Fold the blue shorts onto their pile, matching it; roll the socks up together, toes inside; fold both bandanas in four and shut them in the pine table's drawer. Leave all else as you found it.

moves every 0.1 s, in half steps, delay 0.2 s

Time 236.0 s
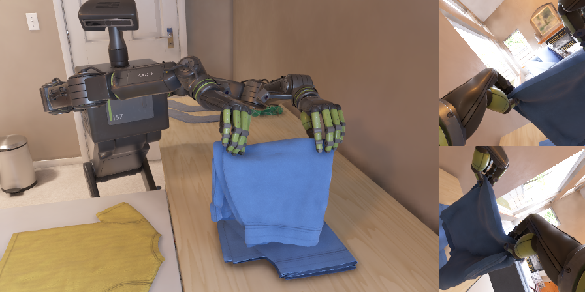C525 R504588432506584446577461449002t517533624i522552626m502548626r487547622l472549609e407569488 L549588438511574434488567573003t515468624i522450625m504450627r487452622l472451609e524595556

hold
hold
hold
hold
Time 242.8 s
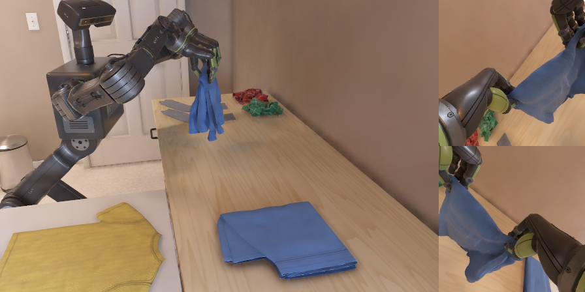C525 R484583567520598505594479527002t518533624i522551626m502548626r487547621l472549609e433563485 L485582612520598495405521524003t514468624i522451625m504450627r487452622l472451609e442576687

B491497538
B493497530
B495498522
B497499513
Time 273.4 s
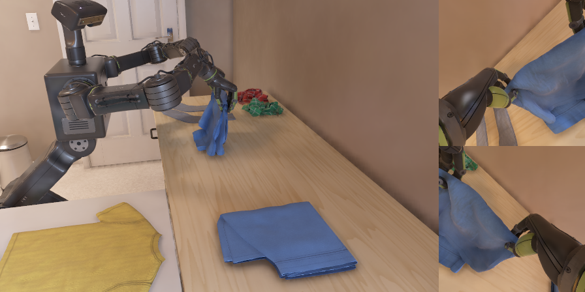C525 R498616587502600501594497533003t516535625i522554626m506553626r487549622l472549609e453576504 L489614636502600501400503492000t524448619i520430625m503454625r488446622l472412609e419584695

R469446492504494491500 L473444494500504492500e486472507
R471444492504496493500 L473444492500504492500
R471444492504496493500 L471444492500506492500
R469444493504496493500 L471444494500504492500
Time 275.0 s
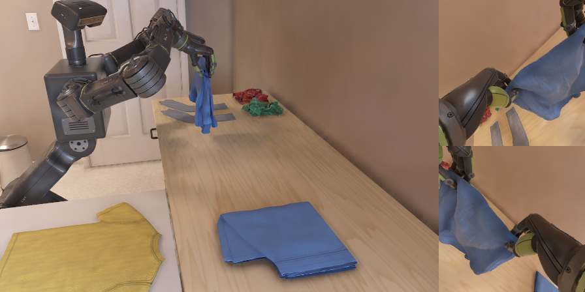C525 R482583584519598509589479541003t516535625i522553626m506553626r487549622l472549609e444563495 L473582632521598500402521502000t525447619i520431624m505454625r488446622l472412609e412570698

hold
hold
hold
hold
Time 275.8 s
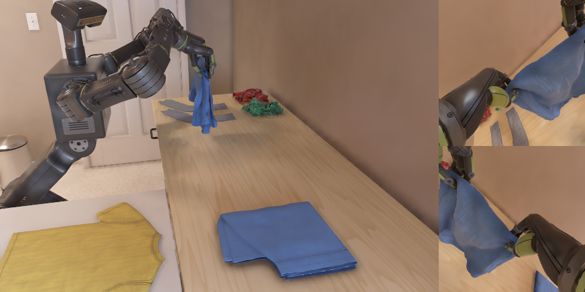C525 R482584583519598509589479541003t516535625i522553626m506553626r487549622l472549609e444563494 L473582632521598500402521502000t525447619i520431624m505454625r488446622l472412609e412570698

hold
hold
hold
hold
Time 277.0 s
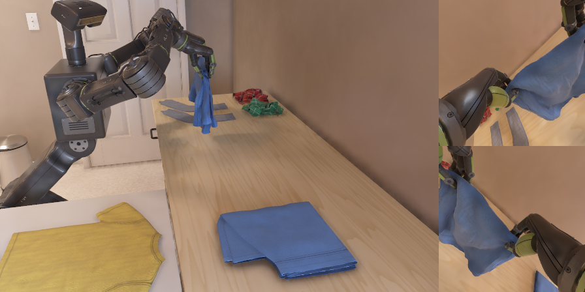C525 R482584583519598509589479541003t516535625i522553626m506553626r487549622l472549609e444563494 L473582632521598500402521502000t525447619i520431624m505454625r488446622l472412609e412570698

hold
hold
B501501495
B503501487
B505502478
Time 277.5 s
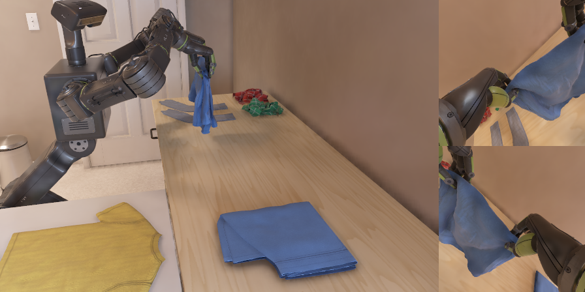C525 R482584583519598509589479541003t516535625i522553626m506553626r487549622l472549609e444563494 L473582632521598500402521502000t525447619i520431624m505454625r488446622l472412609e412570698

B507502470
B509503463
B510504456
B512504448
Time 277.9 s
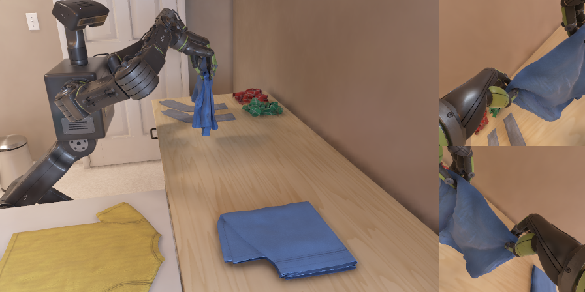C525 R483583576520598507592479534003t516535625i522553626m506553626r487549622l472549609e440563491 L478582625521598498403521509000t526447619i520431624m505454625r488446622l472412609e420570696

L496496501500500498500 B514505442
B515505437
B516505432
B517505427
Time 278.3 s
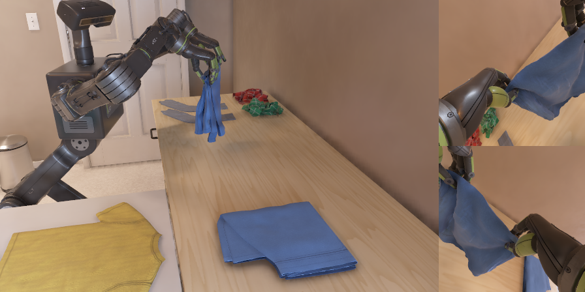C525 R485583559521598504596479519003t516535625i522553626m506553626r487549622l472549609e430563483 L488582609521598495405521525000t526447619i520431624m505454625r488446622l472412609e441570688

Lm500509494 B518506424
B519506420
B519506418
Lr500501500 B520506417
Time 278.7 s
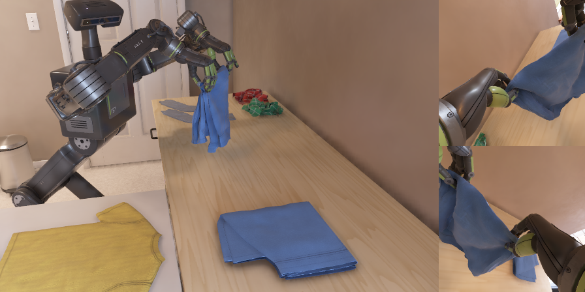C525 R484584536521598500598479498003t515535625i522553626m506553626r487549622l472549609e413563474 L497582584519598491413521545000t525447618i520431624m504455624r488446622l472412609e468570673

B520506416
B520506417
B519506416
B519506418
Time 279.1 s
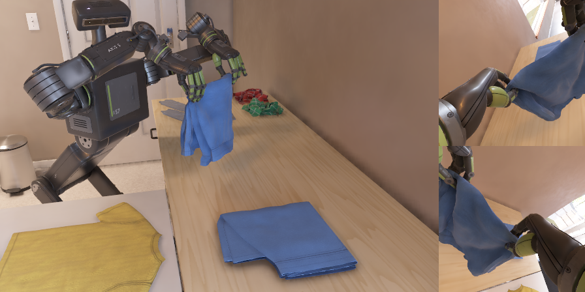C525 R474584508520598494593479471003t515535625i522553626m506553626r487549622l472549609e387563467 L500582550516598486429521567000t525446618i520431624m503457623r488446622l472412609e499570640

Lm502506497 B519506422
B518506424
B517506427
B516505433
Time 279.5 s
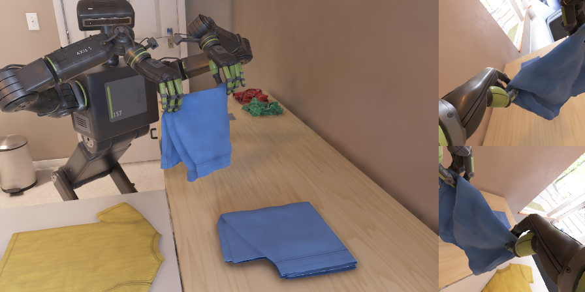C525 R462583489519598490585479452003t515535625i522553626m506553626r487549622l472549609e371563468 L496582525512598483445521581000t525446618i520431624m503457623r488446622l472412609e513570617

Rr501494497 B515505438
B513505443
B511504450
B510503456
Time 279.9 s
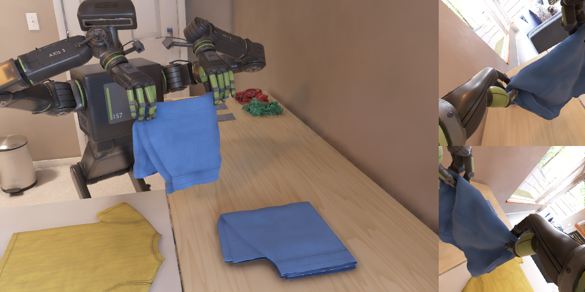C525 R448584474516598486574479436003t515535625i522553626m506553626r487548622l472549609e353563472 L488582503509598481462521590000t525446618i520431624m503457624r488447622l472412609e523570588

B509503464
B507503471
B505502479
B503501487
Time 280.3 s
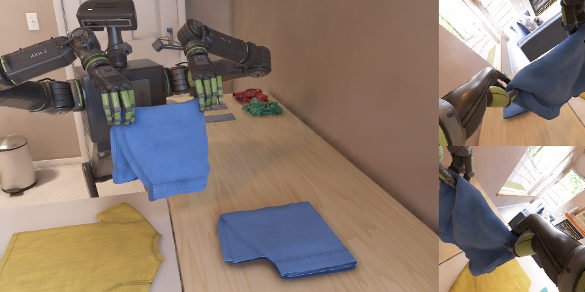C525 R436584466514598484564479426003t515535625i522553626m506553626r487547621l472549609e340563477 L480582489506598480474521594000t525446618i520431624m504457624r488447622l472412609e526570566

hold
hold
hold
hold
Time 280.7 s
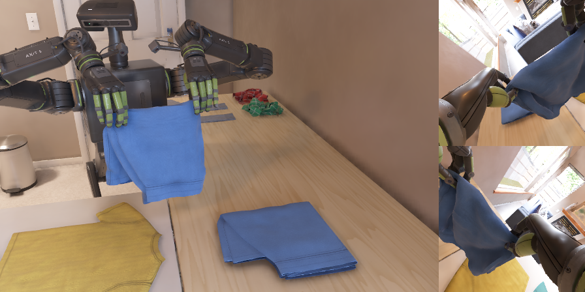C525 R434584465514598484563479425003t516535625i522553626m506553626r487547621l472549609e338563478 L478582486506598480476521595000t525446618i520431624m504457623r488447622l472412609e526570562

hold
hold
hold
hold
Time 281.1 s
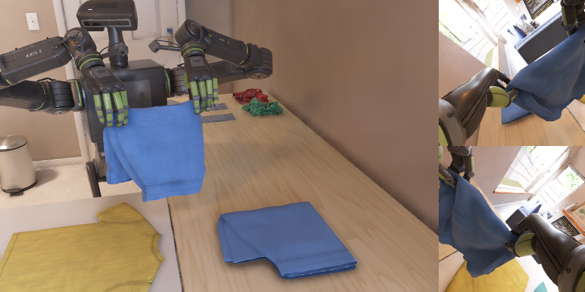C525 R434583465514598484563479425003t516535625i522553626m506553626r487547621l472549609e338563478 L478582487506598479476521595000t525446618i520431624m504458623r488447622l472412609e526570563

hold
hold
hold
hold
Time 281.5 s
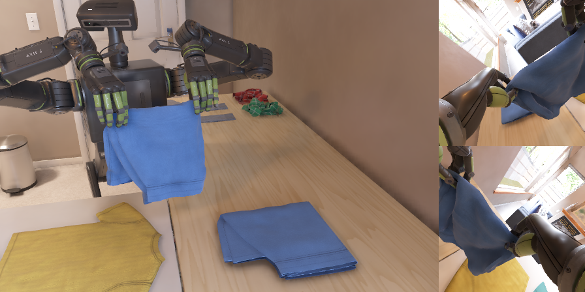C525 R434584465514598484563479425003t516535625i522553626m506553626r487547621l472549609e338563478 L478582487506598479476521595000t525446618i520431624m504458623r488447622l472412609e526570563

hold
hold
hold
hold
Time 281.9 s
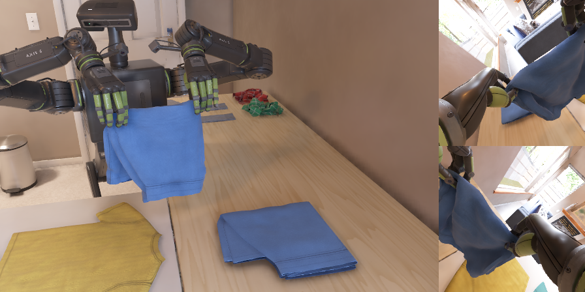C525 R434584465514598484563479425003t516535625i522553626m506553626r487547621l472549609e338563478 L478582487506598479476521595000t525446618i520431624m504458623r488447622l472412609e526570563

hold
hold
hold
hold
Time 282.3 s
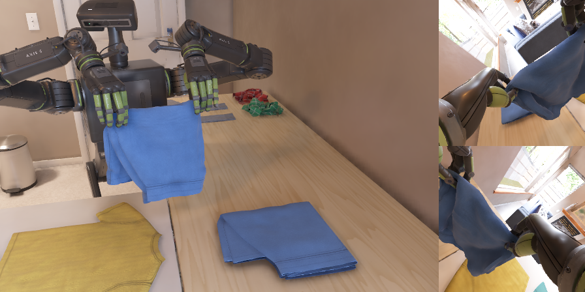C525 R434584465514598484563479425003t516535625i522553626m506553626r487547621l472549609e338563478 L478582487506598479476521595000t525446618i520431624m504458623r488447622l472412609e526570563

hold
hold
hold
hold
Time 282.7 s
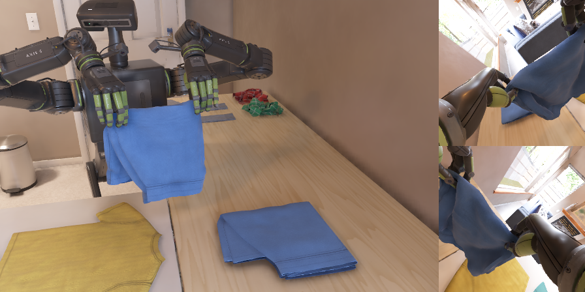C525 R434584465514598484563479425003t516535625i522553626m506553626r487547621l472549609e338563478 L478582487506598479476521595000t525446618i520431624m504458623r488447622l472412609e526570563

hold
hold
hold
hold
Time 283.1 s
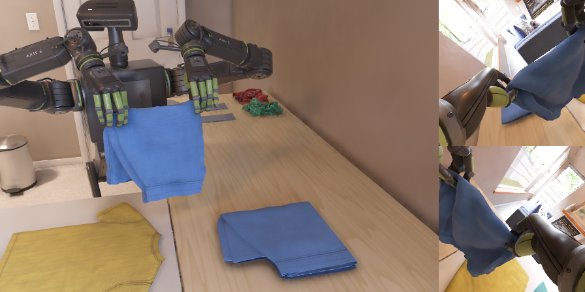C525 R434584465514598484563479425003t516535625i522553626m506553626r487547621l472549609e338563478 L478582487506598479476521595000t525446618i520431624m504458623r488447622l472412609e526570563

hold
hold
hold
hold
hold
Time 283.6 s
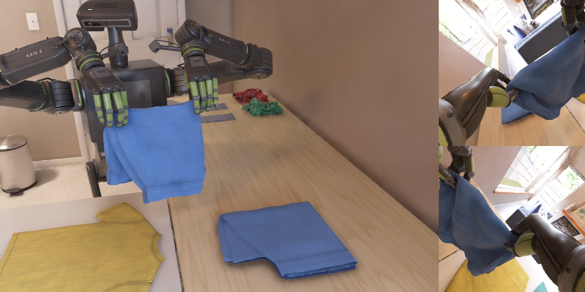C525 R434584465514598484563479425003t516535625i522553626m506553626r487547621l472549609e338563478 L478582487506598479476521595000t525446618i520431624m504458623r488447622l472412609e526570563

hold
hold
hold
hold
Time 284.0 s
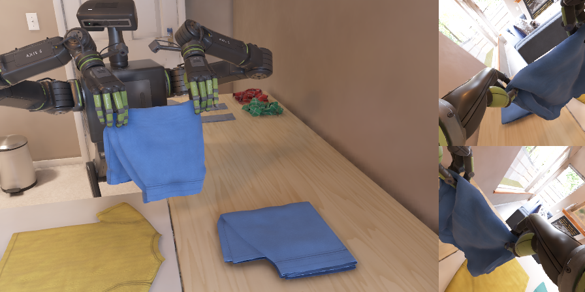C525 R434584465514598484563479425003t516535625i522553626m506553626r487547621l472549609e338563478 L478582487506598479476521595000t525446618i520431624m504458623r488447622l472412609e526570563

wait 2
R522492490496500497500 L523494488494500499500
R545488479493500494500 L548490475490500498500
R558488475491500492500 L561490470488500498500
R558490475489500492500 L564490468488500498500
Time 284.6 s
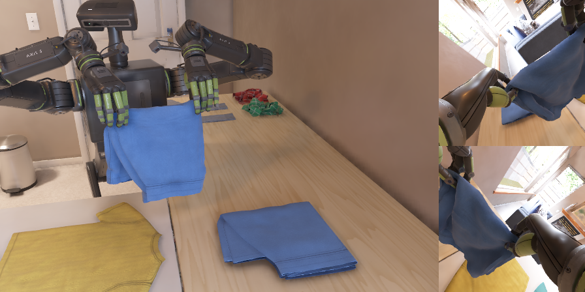C525 R435583464515597483562478425003t516535625i522553626m506553626r487547621l472549609e340563478 L480581485506597478476523594000t525446618i520431624m504458623r488447622l472412609e527570563

R554490475489500492500 L560490468488500498500
R553490472489500492500 L558490469488500498500
R553490472489500492500 L554492468486500497500
R553492472489500492500e539498498 L556494467486500497500
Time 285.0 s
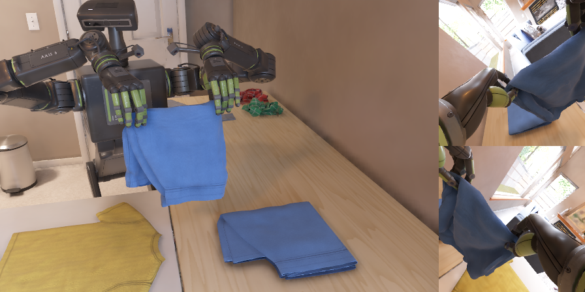C525 R448581458519595477561470427003t516535625i522553626m506553626r487547621l472549609e349563476 L494580478508595470477530592000t525446618i520431624m504458623r488447622l472412609e530575567

R553492472489500492500 L556494465488500498500
R551492472489500492500 L556494465488500498500e505510507
R551494472492500490500 L554494466486500497500
R549496469492500490500 L554496464487498495500
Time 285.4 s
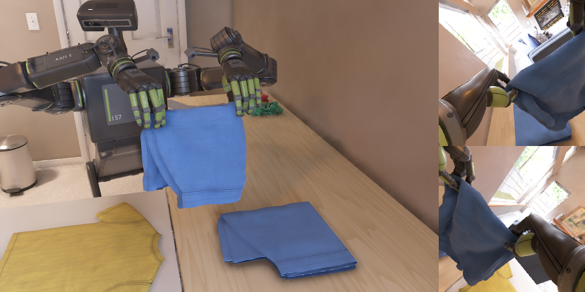C525 R461580451524592470559461430003t516535625i522553626m506553626r487547621l472549609e358563475 L506579470509592462478539589000t525446618i520431624m504458623r488447622l472412609e531579568

R550496467489500492500 L554498464489498496500
R550498467489500492500 L553498462488500498500
R548498467490500490500 L553498462486500497500
R548498467488498489500 L553500462484498497500
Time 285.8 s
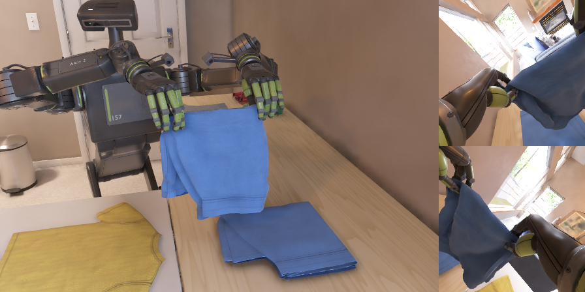C525 R472580444530588464557453432003t516536625i522554626m506553626r487547621l472549609e368565475 L518578461512588455478547586000t525446618i520431624m504457623r488447622l472412609e532581568

R548500467488498489500e540512504 L551500462485498495500
R546500467488498489500 L551500462487498495500
R544500466490500490500 L551502462486498497500
R544502464490500490500 L549504459486498497500e490506478
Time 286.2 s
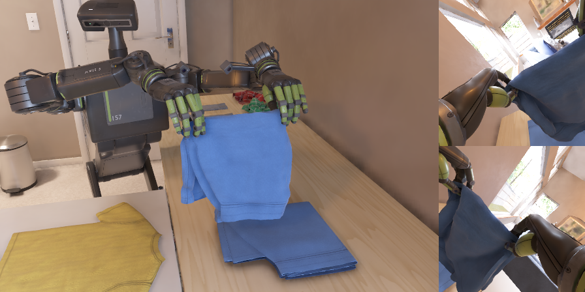C525 R484580437536583458554445437003t516536625i522554626m506553626r487547621l472549609e376568475 L530578452514583446479555581000t525446618i520431624m504457623r488447622l472412609e531584566

R544502464490498490500 L549506459487498495500
R544504464488498489500 L549504459485498495500
R542506464488500489500 L547508459487498495500
R543508462490500490500 L549506459486498497500
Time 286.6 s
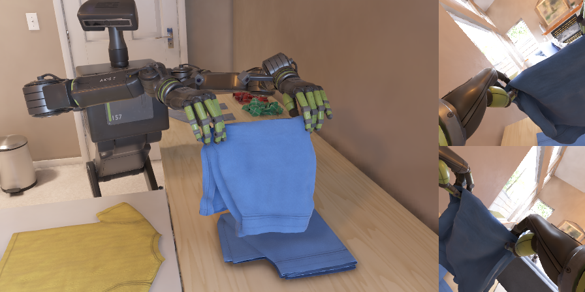C525 R495581429541578453551437442003t516536625i522554626m506553626r488547621l472549609e386571477 L542579443516578439480563575000t525446618i520431624m504457623r488447622l472412609e529586561

R543508462490498490500 L547506459486498497500
R540506463490498490500 L545508460487498495500
R533506468490500490500 L538506465487498495500
R526504473491500492500 L532504472488498498500
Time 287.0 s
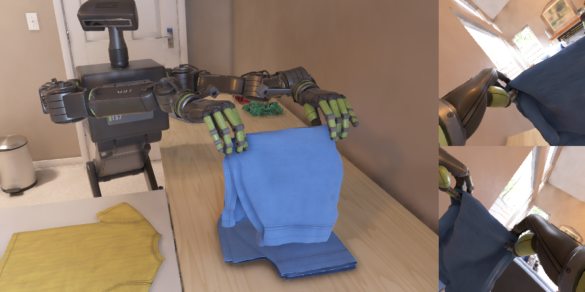C525 R506583421547571447548430447003t516536625i522554626m506553626r488546621l472549609e397577481 L553581433518571432481570568000t525445618i520431624m504457623r488447622l472412609e524588553

R521504476493500492500 L527504477490498498500
R512500484495500495500 L515504485
R499498496
L495496505
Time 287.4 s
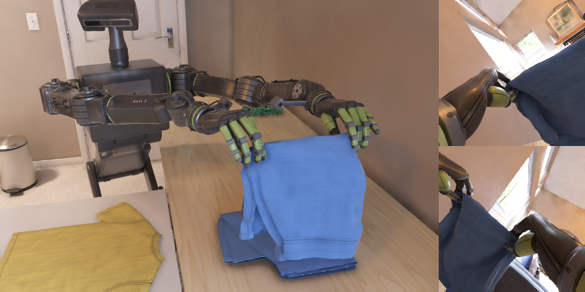C525 R514585414551566444544424452003t516536625i523554626m506553626r488546621l472549609e410581489 L561583425520565426482576562000t525445618i520431624m504457623r488447622l472412609e516588542

hold
hold
hold
hold
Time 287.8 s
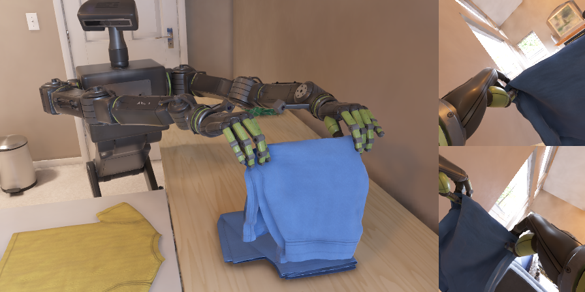C525 R514585413551565443544424452003t516536625i523554626m506553626r488546621l472549609e413582491 L562584424521564426482577562000t525445618i520431624m504457623r488447622l472412609e513588539

hold
hold
hold
hold
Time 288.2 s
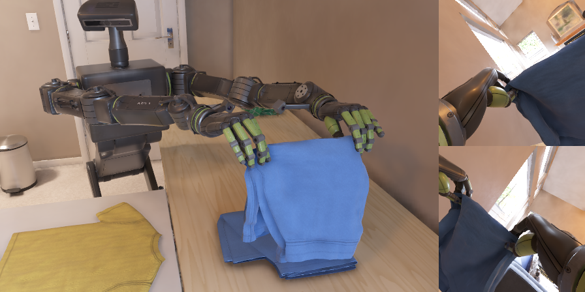C525 R515585413551565443544424452003t516536625i523554626m506553626r488546621l472549609e413582491 L562584424521564426482577562000t525445618i520431624m504457623r488447622l472412609e513588539

hold
hold
hold
hold
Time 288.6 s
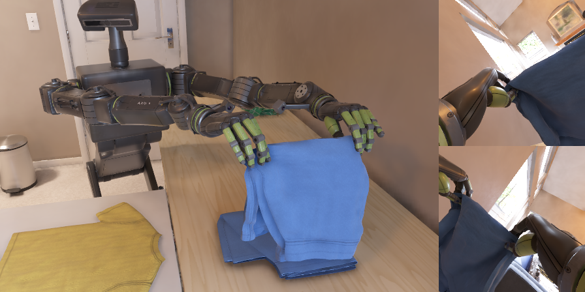C525 R515585413551565443544424452003t516536625i523554626m506553626r488546621l472549609e413582491 L562584424521564426482577562000t525445618i520431624m504457623r488447622l472412609e513588539

hold
hold
hold
hold
